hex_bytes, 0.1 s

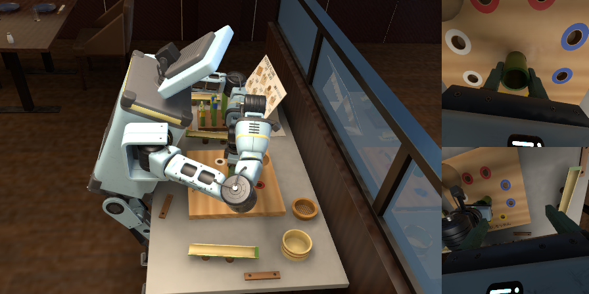R 146 874 1019, 0 100 0, 7 0 -100, 110. L 112 1117 1174, 0 100 1, -17 1 -98, 45. Base. Camera 1193, 3 64 77, 100 -5 0

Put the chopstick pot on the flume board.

8008008008008008000008008008008008008006BE800800800
